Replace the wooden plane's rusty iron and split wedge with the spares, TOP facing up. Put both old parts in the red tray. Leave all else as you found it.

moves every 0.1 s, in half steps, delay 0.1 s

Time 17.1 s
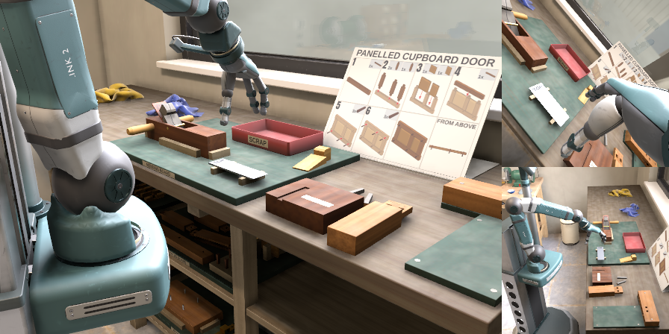C520 R491562499499600500559500581096t515488623i521606624m504606625e428483405

hold
B500500498
B500500492
B500500484
B500500476
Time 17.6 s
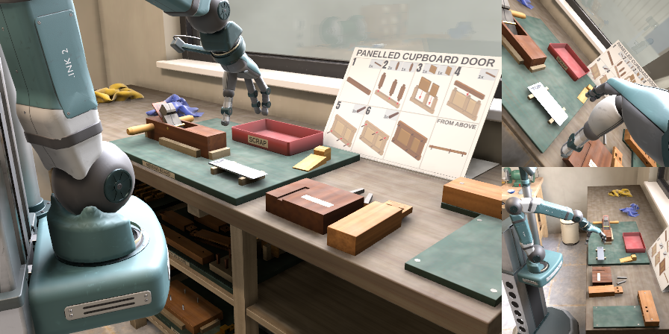C520 R493562498499600500561500579096t515488623i521606624m504606625e428483405

R501500498 B500500468
B500500461
B500500454
B500500448
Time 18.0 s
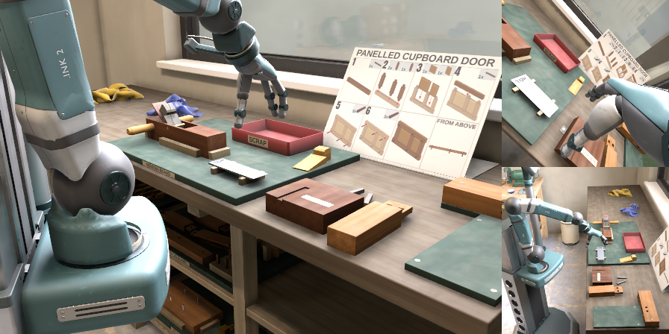C520 R502562489500600500569500572096t515488623i521606624m504606625e427483404

B500500442
B500500437
R501500498 B500500432
B500500427
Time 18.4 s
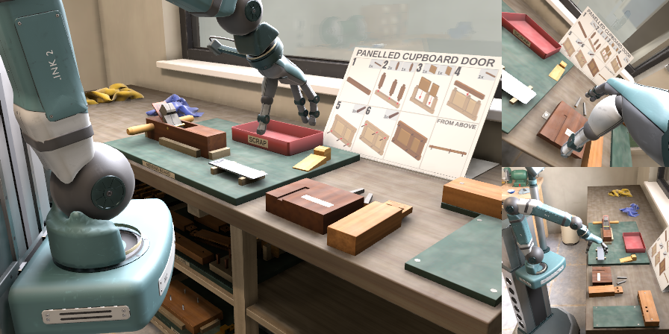C520 R515562473500600500582500558096t515488623i521606624m504606625e425483404

B500500423
B500500421
B500500420
B500500418
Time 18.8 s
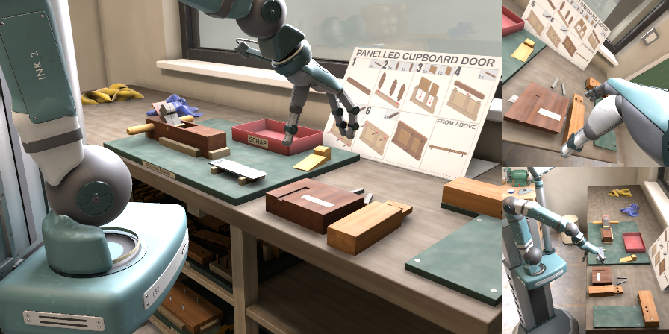C520 R527562449500600501593500536096t515488623i521606624m504606625e423483404

B500500417
B500500417
B500500418
B500500419
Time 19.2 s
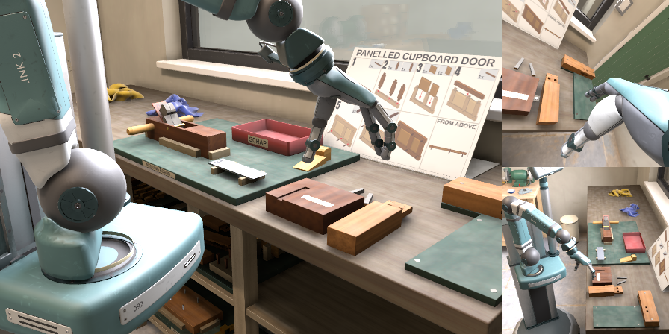C520 R532562423500600501599500512096t515488623i521606624m504606625e420483404

B500500423
B500500426
B500500430
B500500434
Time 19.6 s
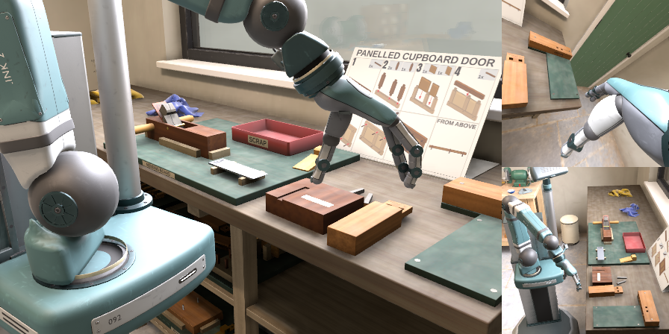C520 R531562398500600501599500489096t515488623i521606624m504606625e418483405

B500500439
B500500445
B500500451
R500500500 B500500458
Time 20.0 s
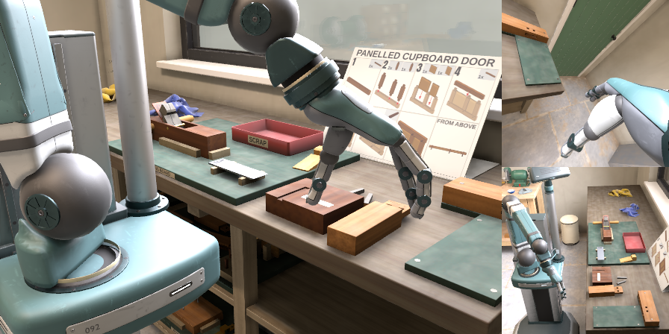C520 R528562381500600501597500474096t515488623i521606624m504606625e417483406

B500500465
B500500473
B500500481
R500500500 B500500488
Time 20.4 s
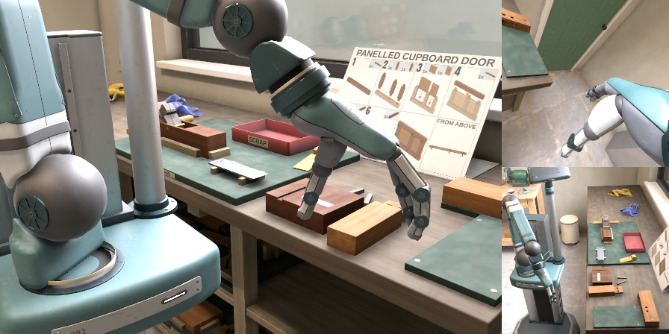C520 R524562371500600501593500464096t515488623i521606624m504606625e417483407

R502500501
B495500502
B487500507
R498498503 B477500510
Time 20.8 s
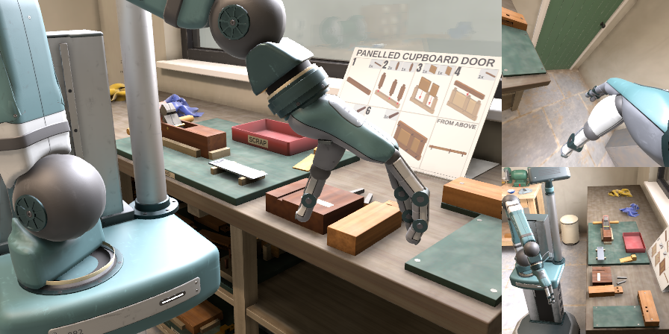C520 R523563373500600501593500464096t515488623i521606624m504606625e415483409

B469500513
B461499517
B454499521
B447499521
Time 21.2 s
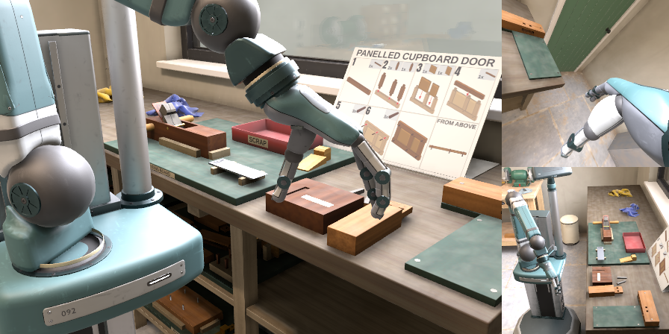C520 R515563391500600501595500469096t515488623i521606624m504606625e406483422

B442499523
B438498526
B434498528
B431498527
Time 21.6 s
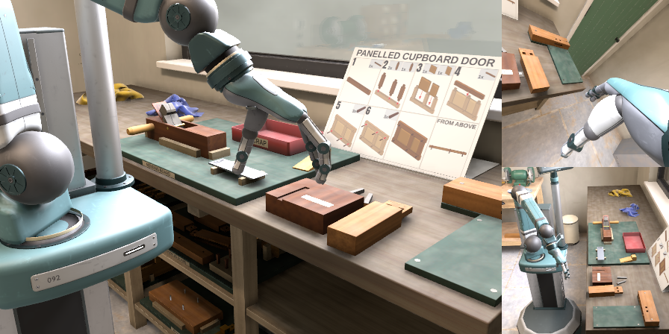C520 R501562420500600501597500476096t515488623i521606624m504606625e390483442

B430498528
B431498529
B432498528
R500500500 B434498526
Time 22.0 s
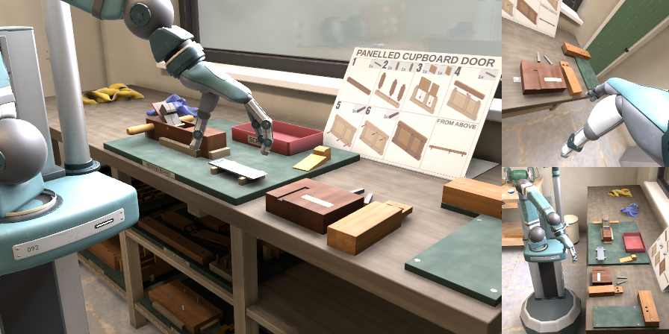C520 R484562448500600501599500484096t515488623i521606624m504606625e375483459

B437498525
B442499523
B447499521
B454499520
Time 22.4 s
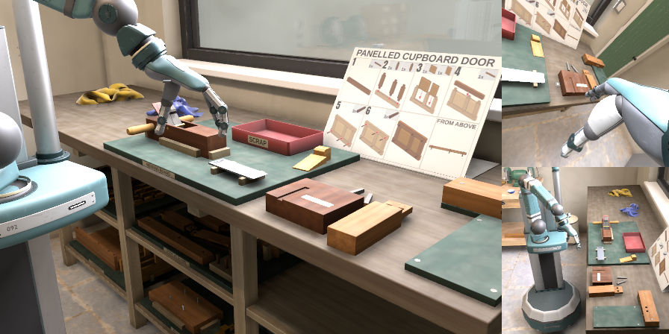C520 R464562477500600501600500492096t515488623i521606624m504606625e350483481

B461499517
B469499512
B477500509
R501500498 B485500505
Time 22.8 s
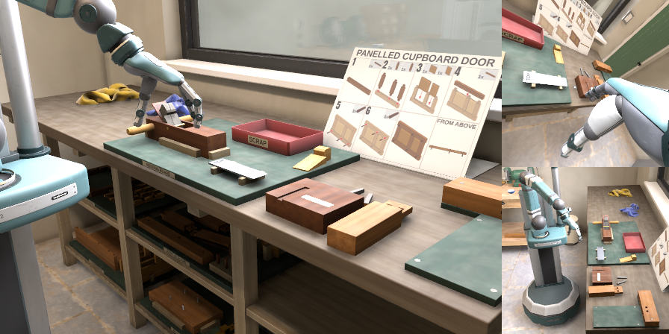C520 R453562490500600501600500496096t515488623i521606624m504606625e340483489

hold
hold
hold
hold
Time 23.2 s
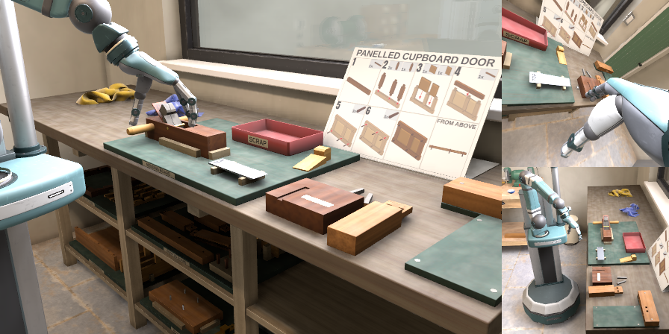C520 R452562491500600501600500496096t515488623i521606624m504606625e338483490

hold
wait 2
Rm500499500
Ri498500500m500485500
Ri496500500m500453485
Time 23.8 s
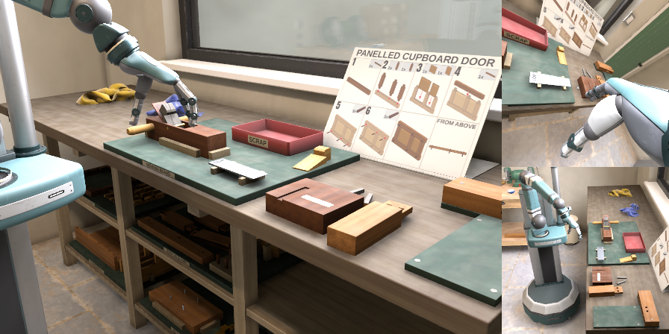C520 R452562491500600501600500497096t515488623i521606624m504605625e338483490

Ri495500500m501445465
Rm502459453
Ri498500500m502483465
hold
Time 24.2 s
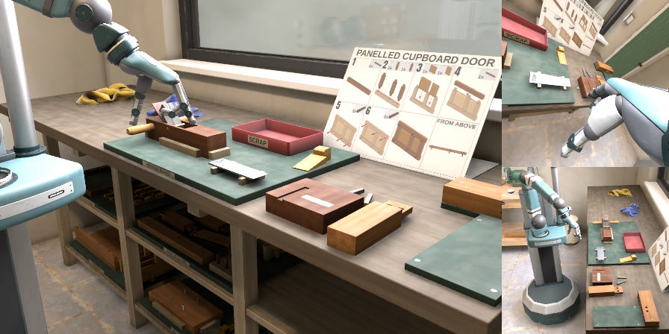C520 R452562491500600501600500497072t515488623i516604624m505546584e338483490

Rm501499494
hold
R505498509500498500500t500511501i500489501m500500499
R515494530500492500500
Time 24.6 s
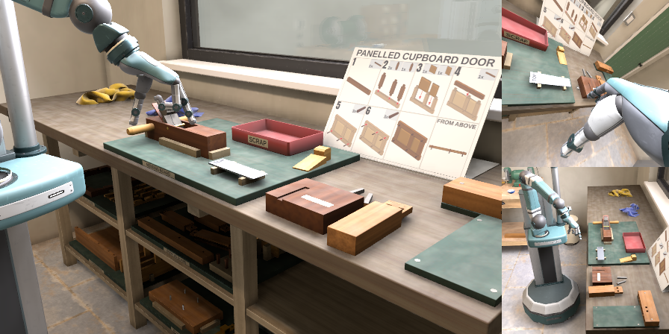C520 R452562491500600501600500497071t515488623i516605624m507544574e339483490

R523488554502486501500t500514501i500486501
R531484576502482501500t500512500i500487500
R533480593503478500500t500513500i500487500
R529480602503476500500t500512500i500490500
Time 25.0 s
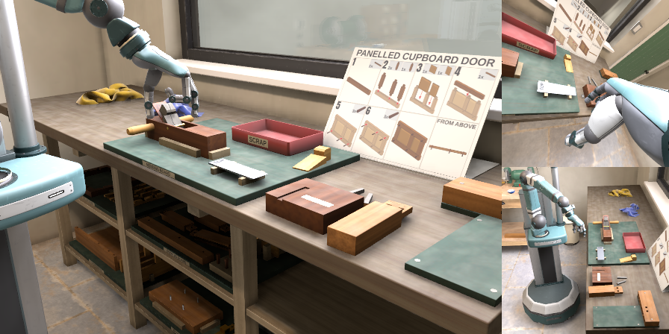C520 R458559504499600501600501508044t515505625i516586625m506544574e346482488

R521480609503476500500t500509500i500492500m500500499
R517482611503476500500t500502500i500497500m500499500
R510484613503478500500t500503500i500495500
R504486613503478500500t501516497i501484497m500500498
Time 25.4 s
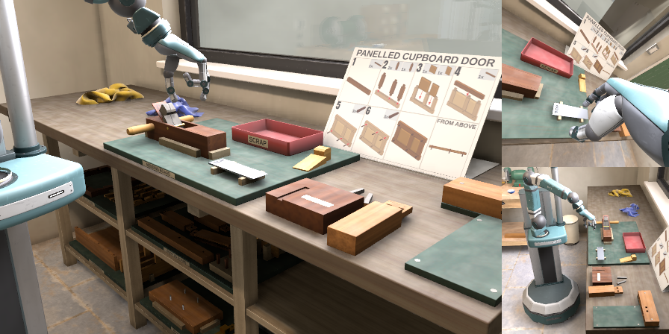C520 R463555526499600502597501526031t515515625i516577625m506543574e355481490

R497486613503478500500t500501500i500502500m500501500
R492486613503478500500
R486488614503478500500i499510501
R480490612503480500500t500496500m500500501
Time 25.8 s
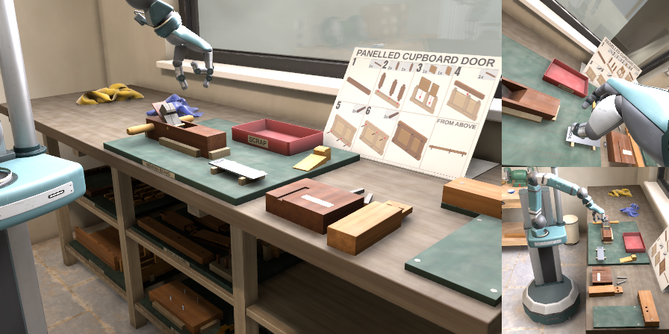C520 R463553546498600503592501540025t515519624i516575625m506544573e361482492

R473490611503480500500
R468490610503480500500
R464492607503480500500
R462494600502482501500
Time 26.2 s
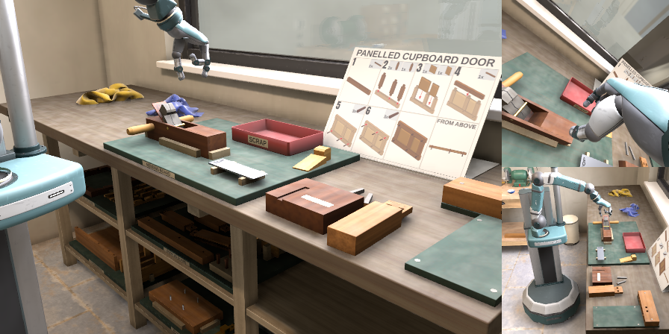C520 R458550572497600504583500555031t515515624i515578625m506544574e368483499

R464494584502484501500
R471496562503488500500
R479498537503494500500
R488498516
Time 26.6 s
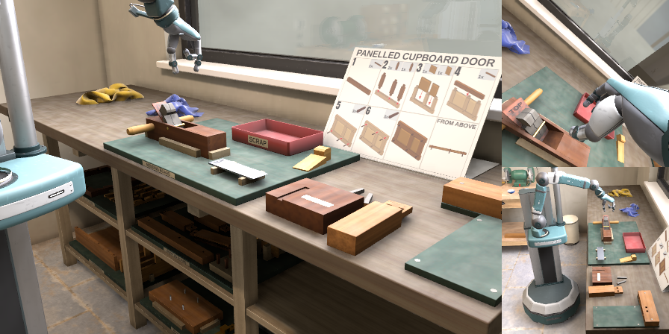C520 R452550588497600504577500564031t515515624i515578625m506544574e370484504

hold
R499500502
hold
R493508505
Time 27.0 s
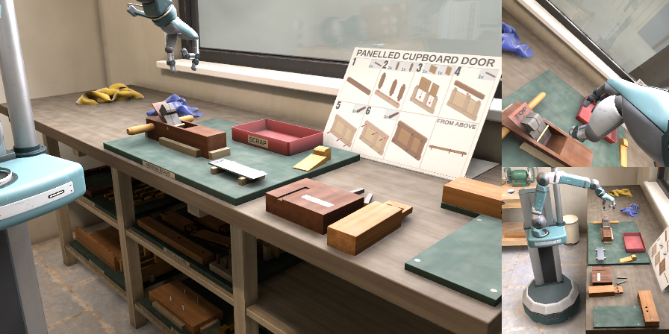C520 R451549589496600505577500564031t515515624i515578625m506544574e370484504

R484522510502498501500
R471542518503498502500
R457558525505500504500
R451570530506498505500
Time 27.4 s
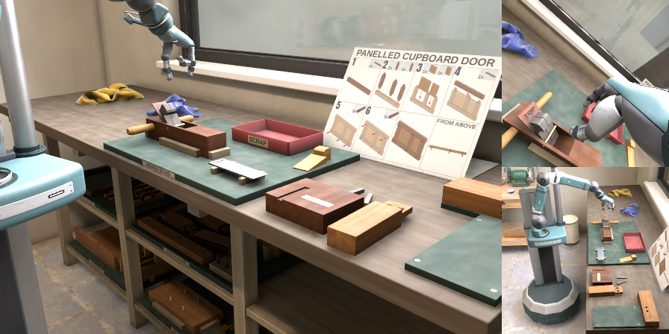C520 R445558593494600507576500565031t515515624i515578625m506544574e370484505

R451574530506498505500
R459570523
R473562514503498502500
R487550510
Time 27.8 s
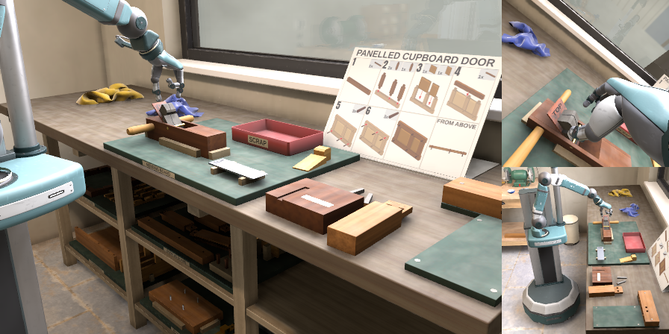C520 R436573598492599510575500566031t515515624i515578625m506544574e371485508

R493540505
R495526503
R497512500
hold
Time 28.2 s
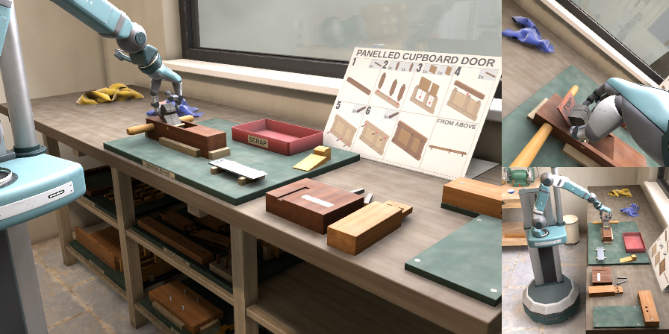C520 R435579599491599510575500566031t515515624i515578625m506544574e372486511

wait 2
Rt500506500i500495500
hold
Ri500495500
Rt500504500i500495500
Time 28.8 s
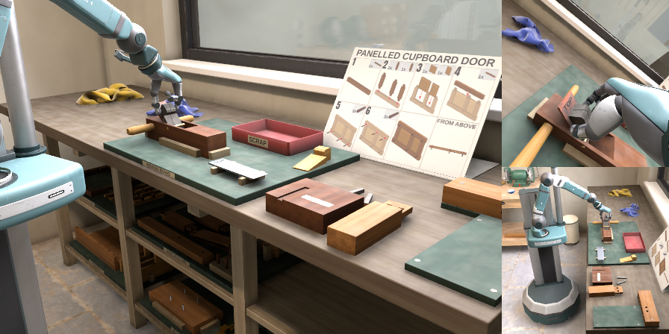C520 R435579599491599510575500566024t515520624i515574625m506544574e372486511

Rt500504500i500495500
Ri500495500
Rt500504500i500495500
Rt500504500i500495500
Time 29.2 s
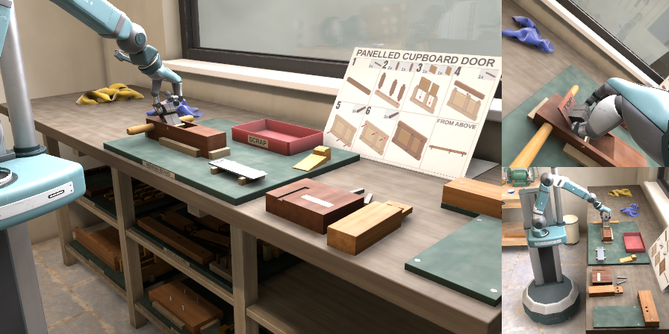C520 R436579599491599510575500566018t515524624i515569625m506544574e372486511

Rt500504500i500501500
R500500500t499500500i500498500
Rt500506499i501491498m500500499
Rt501513497i502484496m500500497
Rt502518495i503481494
Rm500500497
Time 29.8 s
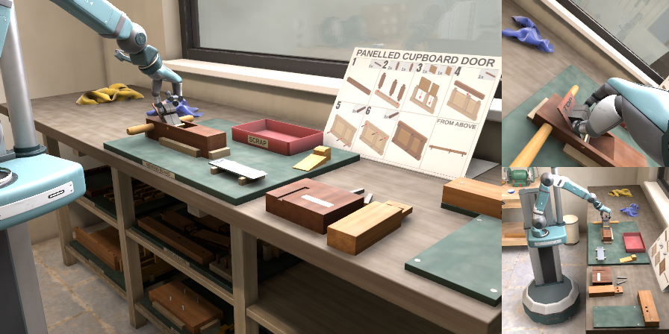C520 R436579599491599510575500566013t515527624i516566625m506544572e372486511

R496496502t501518494i502481494m500500497
R491488508502500501500t501518495m500500497
R485476516503500502500m500500497
R480466522503500502500t502518495m500500497
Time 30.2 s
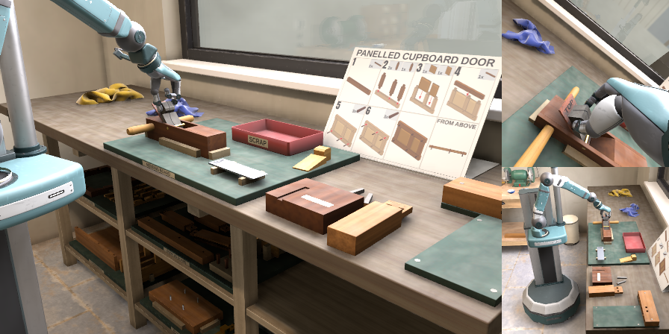C520 R434577600491599511575500566013t515527624i515566625m507544568e371485510

R479454524505500504500
R480438522m500500497
R500442516
R538458510497498495500m500500497
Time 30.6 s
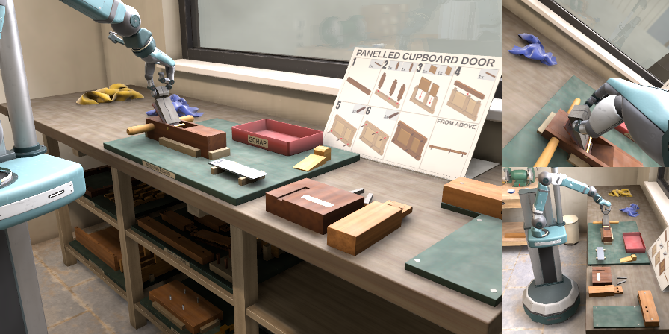C520 R431565605489598514575499566013t515527624i515566625m507544565e369485508

R572482506493494489500
R592506504491492485500
R598518499491492485500
R602522494490494487500
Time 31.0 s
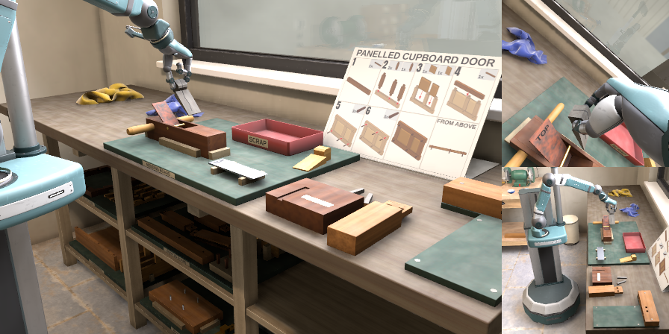C520 R449565606498600507571497570013t516527624i515566625m507544563e377488515

R603522490490494487500
R602522484491494485500
R600520480491494485500
R598520476490494487500
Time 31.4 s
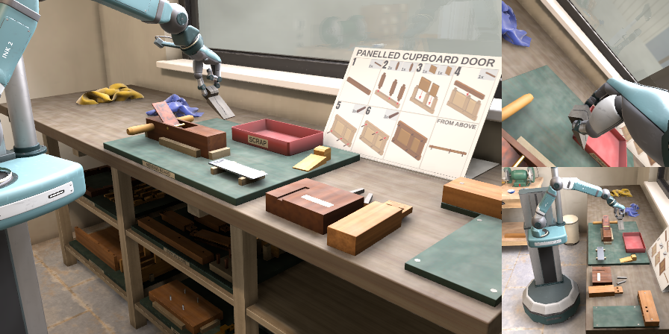C520 R469569603506600500568496573013t516527624i515566625m507544563e386493520

R599520472490494487500
R599520469490494487500
R597518465489494488500
R595520464489494488500
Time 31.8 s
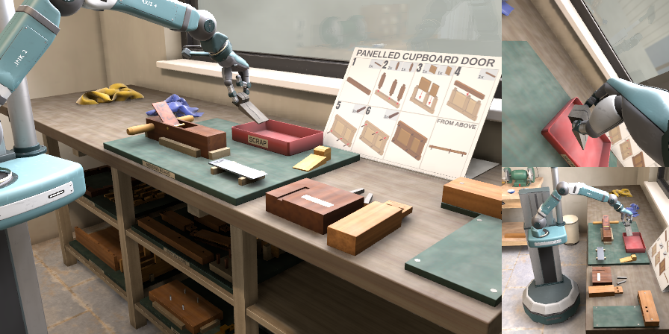C520 R493574596516598491564497577013t516527624i515566625m507544563e401503524

R592520461489494488500
R586518459489494488500
R571514462490496490500
R552510470493496492500
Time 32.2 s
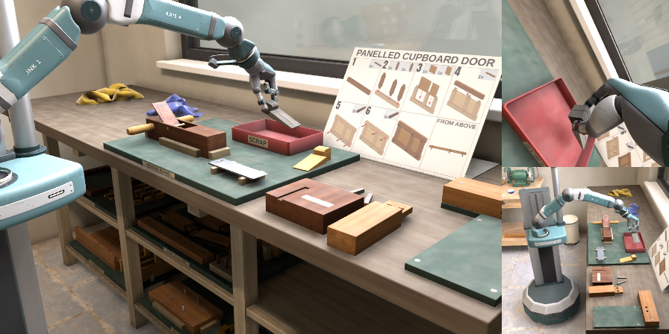C520 R512578588523596484561499579013t516527624i515566625m507544563e411512525

R531504481
hold
R502500497
hold
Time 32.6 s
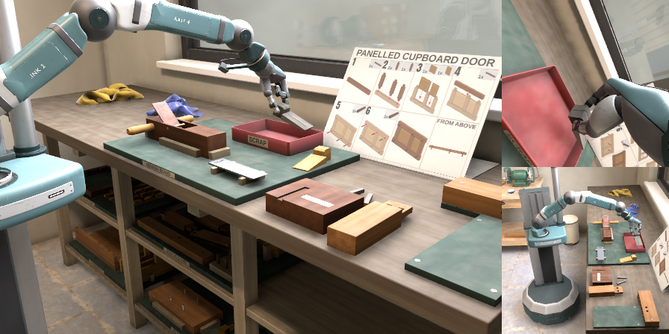C520 R516579585525595482560499580013t516527624i515566625m507544563e413514524

R500500500500500500500
R500508500
R504526501
R509540502t500519495m500501500
R509548502500502500500
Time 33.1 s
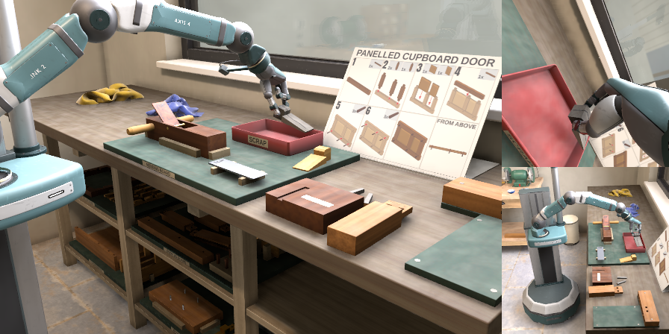C520 R516582586525595482560499580013t516527624i515566625m507544563e414516525

R503548502
R499546504
R495540506500500500500
R493534505
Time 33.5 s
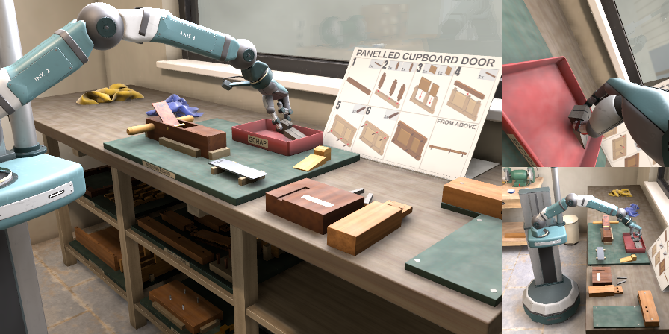C520 R517593586525595482560499580014t514527624i515566625m507545563e416520526

R493524502
R496510502500500500500
hold
R499500502
